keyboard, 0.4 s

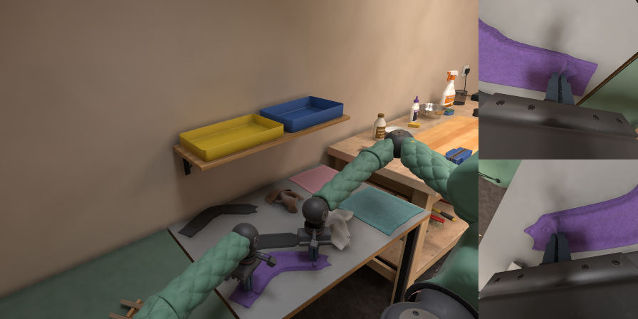R 217 837 879, 0 100 0, -100 0 0, 3. L -24 837 761, 0 100 0, -55 0 -84, 4. Camera 856, -3 43 90, 100 6 0

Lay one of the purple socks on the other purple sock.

R> d6 z15 L> a4 s6 z15
